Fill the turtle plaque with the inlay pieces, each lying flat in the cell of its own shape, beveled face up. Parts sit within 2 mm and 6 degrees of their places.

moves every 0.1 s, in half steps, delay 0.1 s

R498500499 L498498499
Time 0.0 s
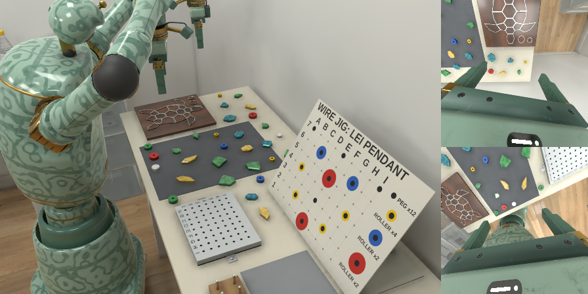C534 R453627520499600500510500401110e441589451 L475635622499600500489500599110e416600659

B501498499
B503493498
B506486497
B509479495
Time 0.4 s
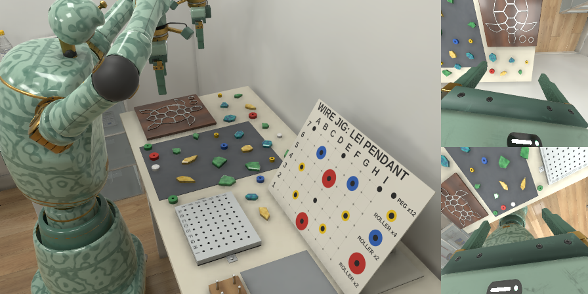C534 R453627518499600500510500400110e442589449 L476635619499600499489500599110e417600658

B512473493
B515467491
B517462490
B518458489
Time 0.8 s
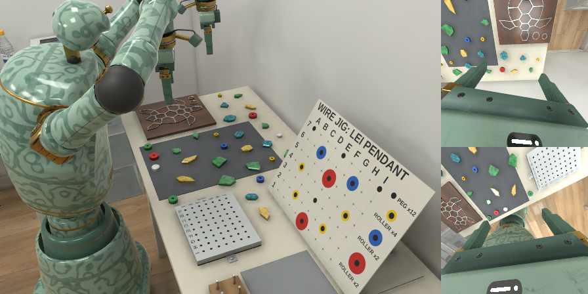C534 R460627503499600500507500400110e446589437 L485635604499600500492500600110e426600646

B520455488
B521452487
B522450487
B522450487
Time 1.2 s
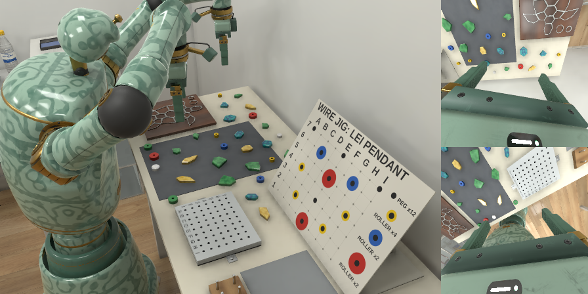C534 R469627479499600500504500400110e453589415 L498635580499600500495500600110e440600624

B521450487
B520452487
R497498501 B520456488
L499500502 B518460489
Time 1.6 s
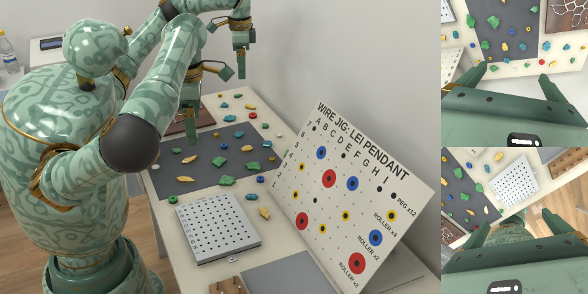C534 R478627454499600500500500400110e459589390 L510635553499600500499500600110e455600600

B516464491
B514469492
B511475493
B508482495
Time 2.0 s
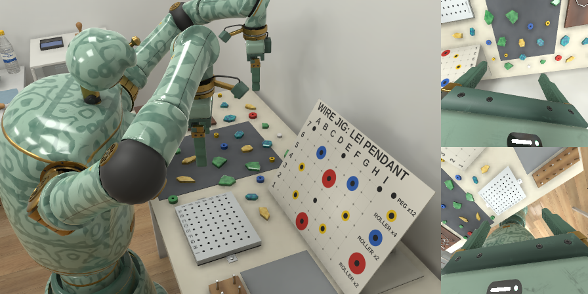C534 R484627437499600500497500400110e463589372 L519635535499600500502500600110e465600582

B505489497
R498498503
hold
hold
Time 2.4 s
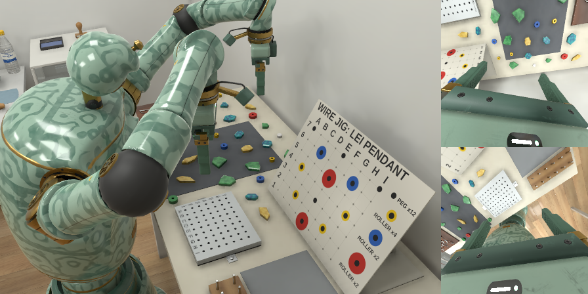C534 R485627432499600500496500400110e464589366 L521635530499600500503500600110e469600575

hold
R499500497 L499500502
R500498488500506500500 L498504512
R500498475500514500500 L496510528500502500500
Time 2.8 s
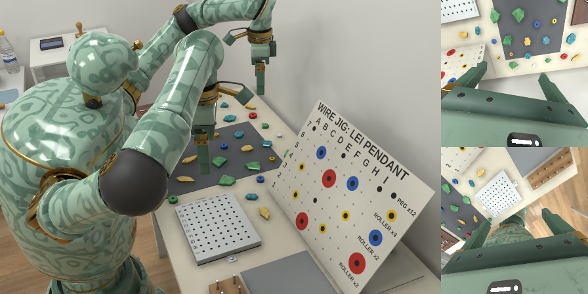C534 R485627432499600500496500400110e464589366 L521635530499600500503500600110e469600575

R501500454500524500500 L492520551500504500500
R501500434500536500500 L489530576500504500460
R502498416500546500500 L487540603500506500460
R504496403500552500500 L487546619501508498460
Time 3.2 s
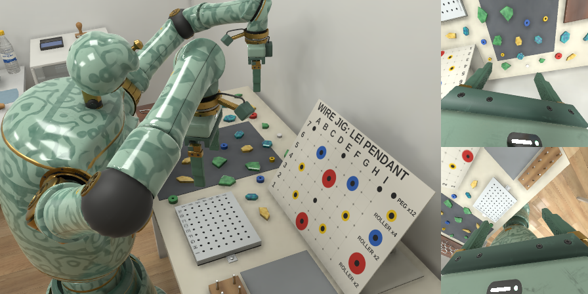C534 R486627420499600501474500404110e460591358 L519641544499600499506501600075e464606583

R504498392498558499500 L485554627501508498473
R503498385498562499500 L485560627502508501500
R504498383499562502500 L485564627502508501500
R506498384499562502500 L486568630501506498500
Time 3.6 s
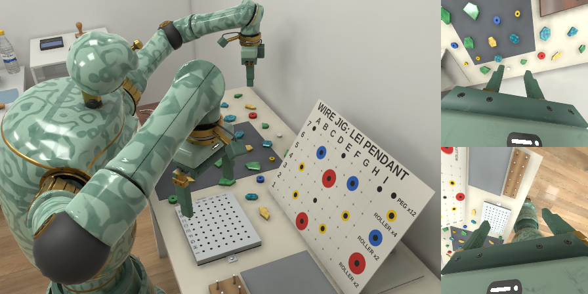C534 R487627400500600501439501420110e447597345 L516652568499600499511501599043e453618595

R505498390498560499500 L486570630501506498500
R504498396498556499500 L486572630503508499500
R502500407497550501500 L488570631503508499500
R502500423497542501500 L488570631501508498500
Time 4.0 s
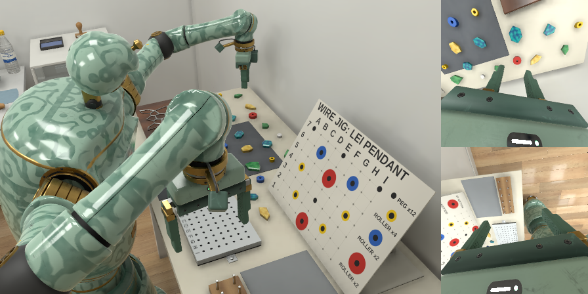C534 R488627373500600502409501459110e436603337 L512670600499600499517501598043e442629600

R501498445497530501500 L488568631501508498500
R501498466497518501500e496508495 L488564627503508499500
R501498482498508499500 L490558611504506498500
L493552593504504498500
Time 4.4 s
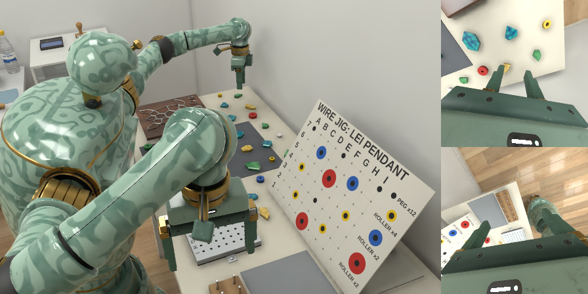C534 R489627363499600502403500478110e432605334 L509684628499600499523502597043e442633601

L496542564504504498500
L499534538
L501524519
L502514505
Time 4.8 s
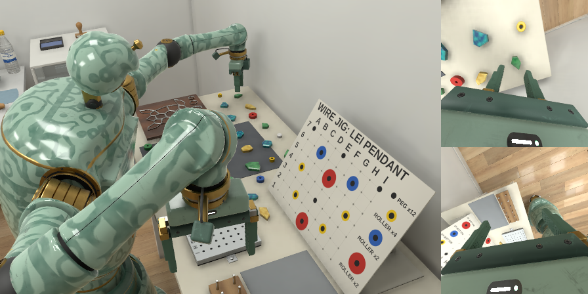C534 R489627363500600501403500478110e432606334 L507693640500600500525500597043e448635599

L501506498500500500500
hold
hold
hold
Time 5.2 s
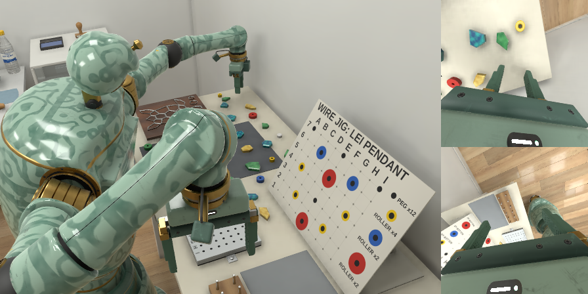C534 R489627363500600501403500478110e432606334 L507695640500600500525500597043e448636598

hold
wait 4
L498492499
L498486499
L492480498
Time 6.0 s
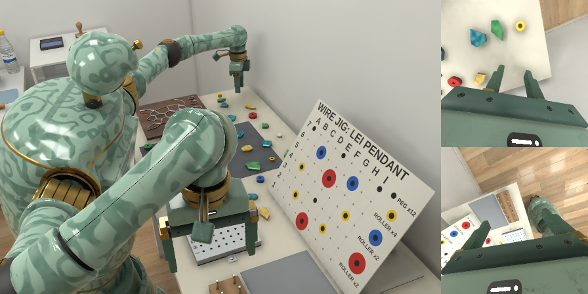C534 R489627363500600501403500478110e432606334 L507694640500600500525500597043e448636598

L482478495
L464482486500498500500
L445490480
L431502475500496500500
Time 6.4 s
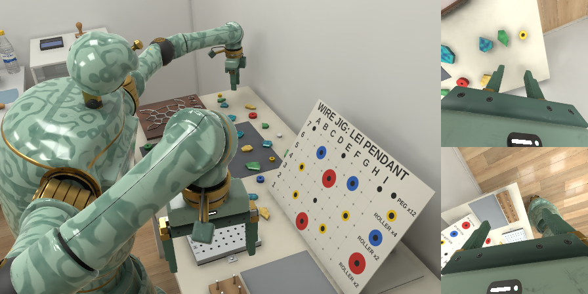C534 R489627363500600501403500478110e432606334 L504690638500600500525500597043e442635601

L428514473
L445518480497498501500
L466518487497498501500
L483516493
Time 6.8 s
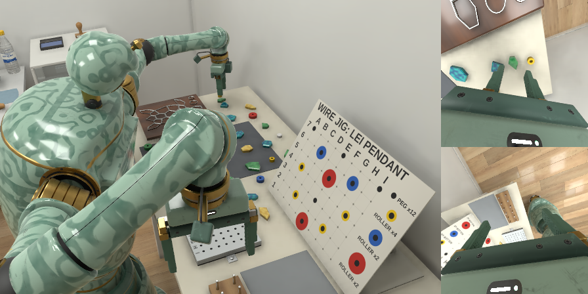C534 R488627363500600501403500478110e432606334 L489692633500600500522499597043e424636604

L494510499
hold
hold
L498500499
hold
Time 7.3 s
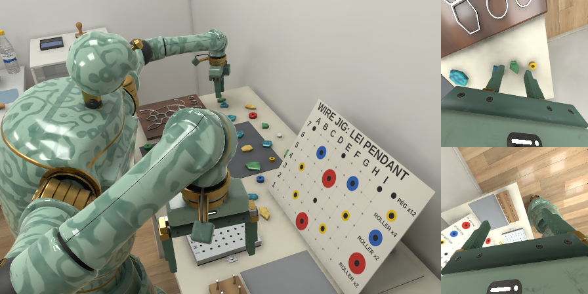C534 R489627363500600501403500478110e432606334 L488694633500600500522500598043e422636604

hold
hold
L500506500500500500491
L499512502
L499516502
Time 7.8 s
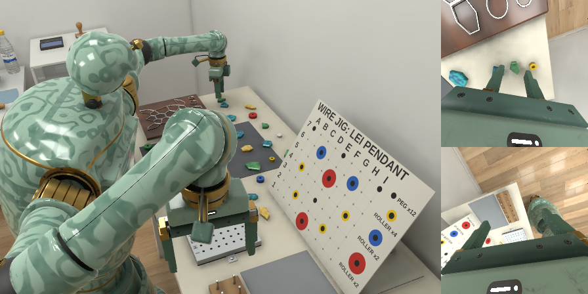C534 R489627363500600501403500478110e432606334 L488696633500600500522500598034e422636604

L500518500
L500518500
L498516499
L498512499
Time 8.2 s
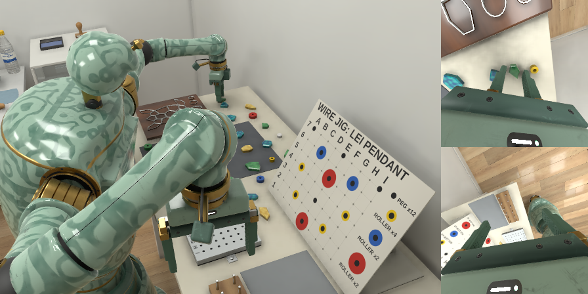C534 R489627363500600501403500478110e432606334 L488700633500600500522500598034e422636604

L500508500
hold
hold
hold
L498498499501500498479
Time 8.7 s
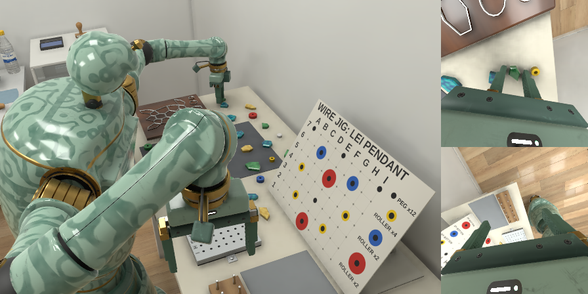C534 R489627363500600501403500478110e432606334 L488701633500600500522500598034e422636604

hold
L500498500500500500500
hold
L500494500
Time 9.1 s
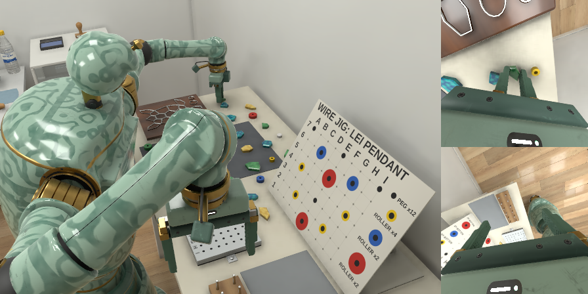C534 R489627363500600501403500478110e432606334 L488701633500600500522500598022e422636604

L497482501
L496466500500502500500
L495454497500508500500
L488454489500520500500
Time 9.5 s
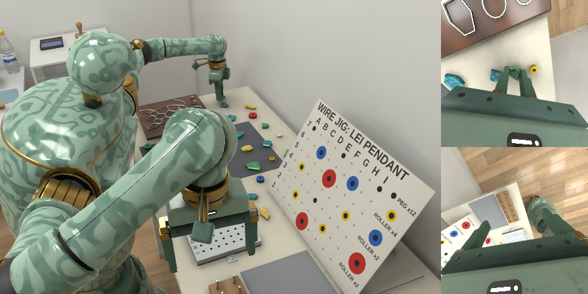C534 R489627363500600501403500478110e432606334 L488697633500600500523500597022e421636604

L478460478500536500500
L468472468500554500500
L458488460501570503500
L452498454501582503500e447512495
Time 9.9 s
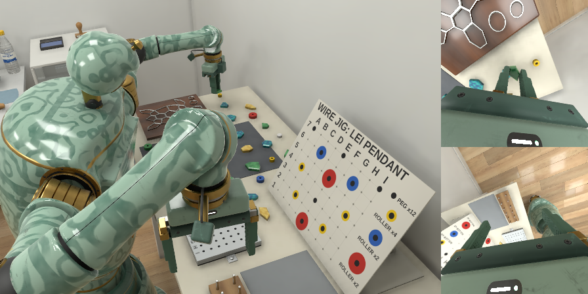C534 R489627363500600501403500478110e432606334 L483689628501600500548499588022e415635604

L448500450500588500500
L447500447500590500500
L446502449501592503500
L448502450501590503500e449522485
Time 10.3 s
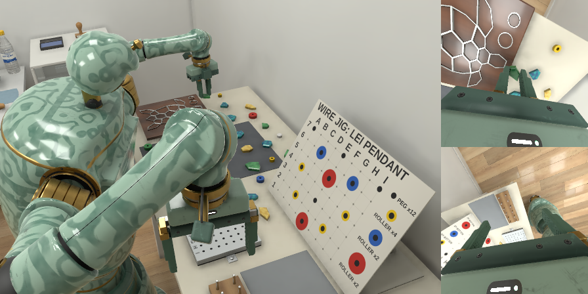C534 R489627363500600501403500478110e432606334 L474688619501600501587499549022e402637602

L448504450499590502500e448528482
L452508452499584502500e451522481
L459510458499570502500e462522483
L469512469499554502500
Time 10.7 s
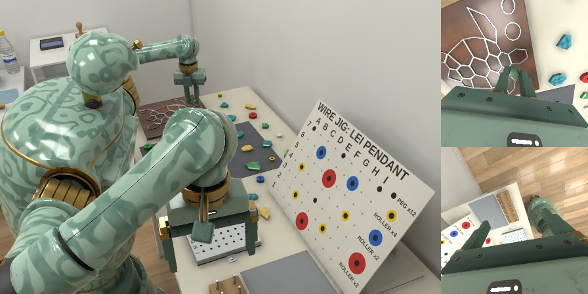C534 R489627363500600501403500478110e432606334 L462689607501600501597500476022e390642598

L480512479499536502500
L490510490500518500500
L495508497
L498504499
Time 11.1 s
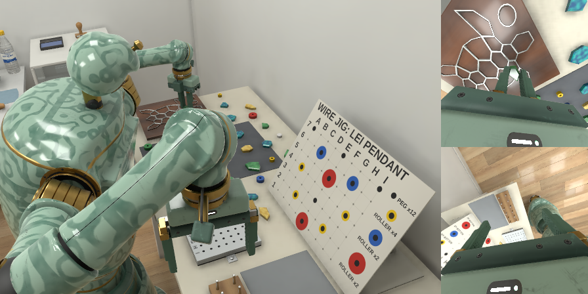C534 R489627363500600501403500478110e432606334 L457692602500600500586500449022e386645596

L500500500500500500500
hold
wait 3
L500504500
L499510502
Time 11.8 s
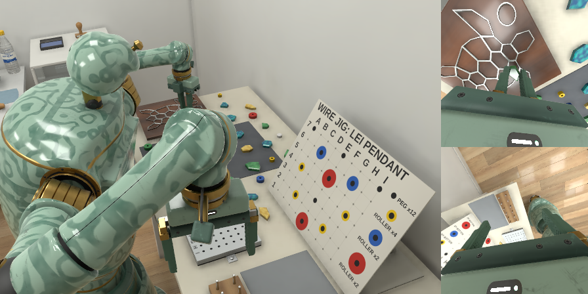C534 R489627363500600501403500478110e432606334 L457692602500600500586500449022e386645596

L499514502
L499516502
L500514500
L500512500
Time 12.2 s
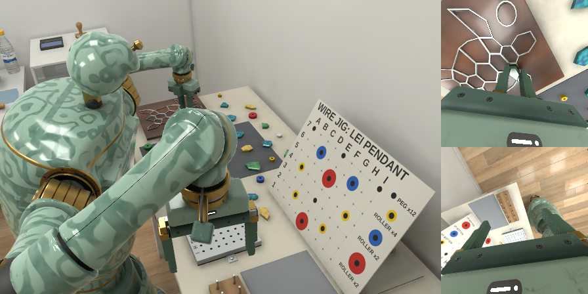C534 R489627363500600501403500478110e432606334 L457696603500600500586500449022e386646595

L498508499e501510498
L500506500
hold
hold
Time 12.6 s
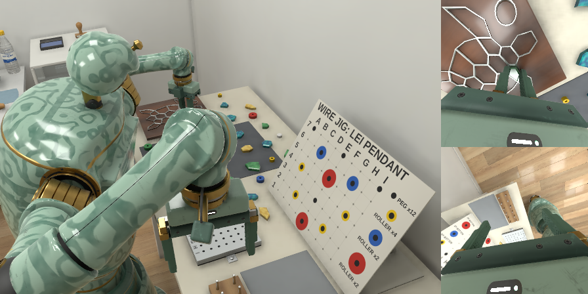C534 R489627363500600501403500478110e432606334 L457698603500600500586500449022e385648595

hold
L500500500498500499510
L500500500498500499506
L500498500500500500500
hold
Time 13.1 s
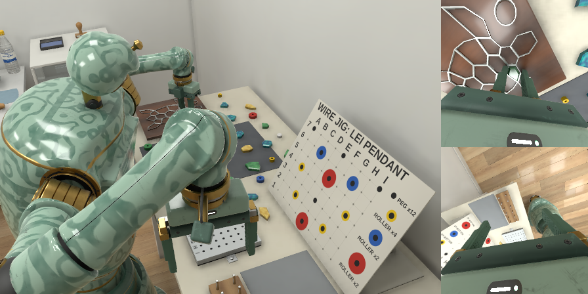C534 R489627363500600501403500478110e432606334 L457698603500600500586500449028e386648595

L497494501
L497488501
L501478498
L507468492
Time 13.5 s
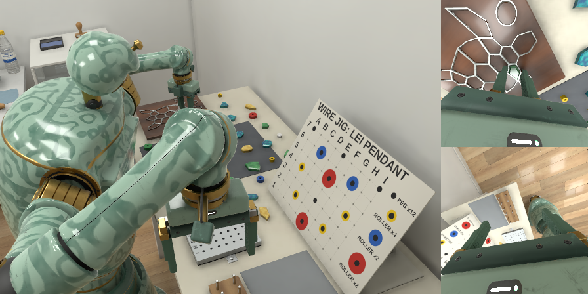C534 R489627363500600501403500478110e432606334 L457696603500600500586500449028e385647595

L519466483500498500518
L537472471e538480519
L558482455500498500500e560486525
L575490441500496500500
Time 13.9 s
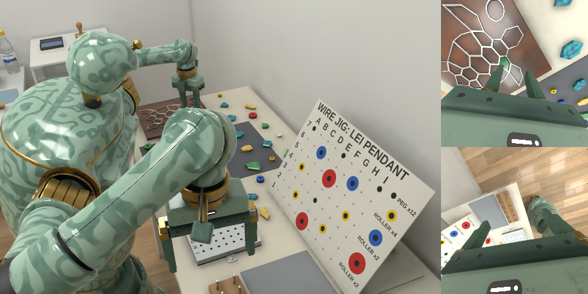C534 R488627363500600501403500478110e432606334 L464689598500600500587500450046e390643598

L587496432497494501500
L592500428
L593502426500496500500
L593504426501494498500
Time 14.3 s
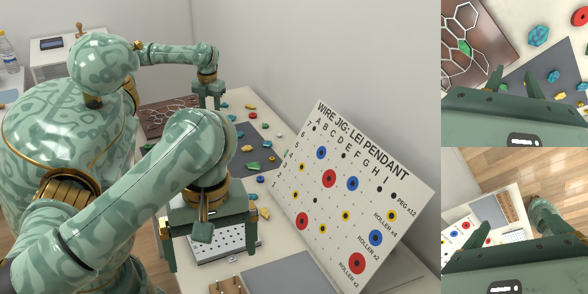C534 R489627363500600501403500478110e432606334 L483689583499600500588500453046e411638603

L584508433
L572512442498496499500
L555514455
L536516472499498497500e545492489
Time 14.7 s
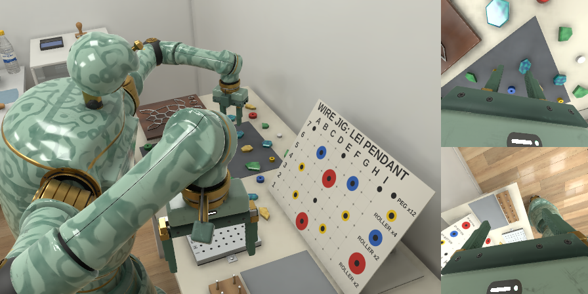C534 R489627363500600501403500478110e432606334 L501691569499600500590501456046e435635602

L519514488
L506508497
L500506500
hold
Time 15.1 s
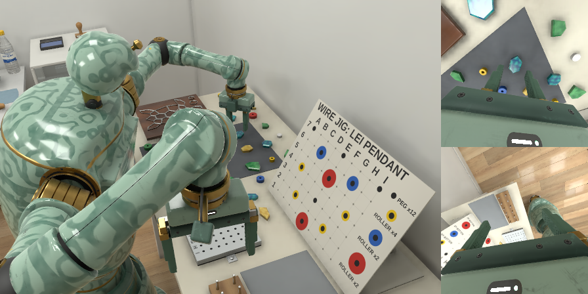C534 R489627363500600501403500478110e432606334 L505694566500600500590500457046e441634601

hold
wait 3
L502506501500500500491
L503512502500502500500
L503518502
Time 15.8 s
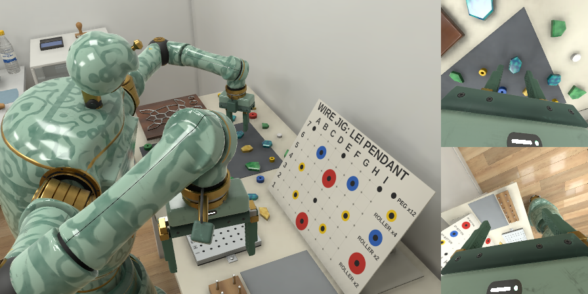C534 R489627363500600501403500478110e432606334 L505695567500600500590500457039e441634601

L502520501500502500500
L499518502
L499516502
L500510500
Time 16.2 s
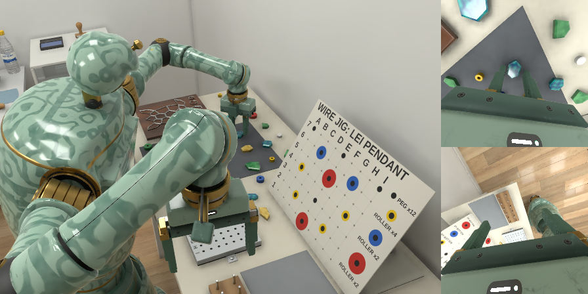C534 R489627363500600501403500478110e432606334 L505699567500600500589500455037e442635601

L500506500
hold
L497500501500500500479
hold
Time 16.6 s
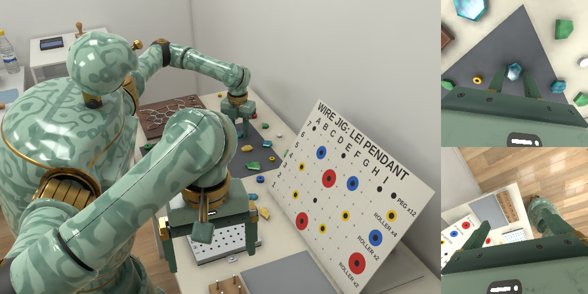C534 R489627363500600501403500478110e432606334 L506701567500600500589500455037e442636601

hold
L500500500
L500498500
L500488500
L497474501
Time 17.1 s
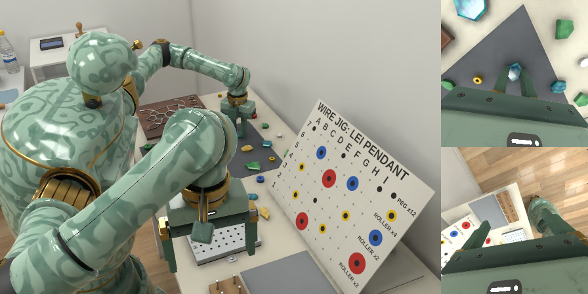C534 R489627363500600501403500478110e432606334 L505701567500600500589500455025e442636601

L494462503500498500500
L488454509500494500500
L472458521500488500500
L455466534500480500500
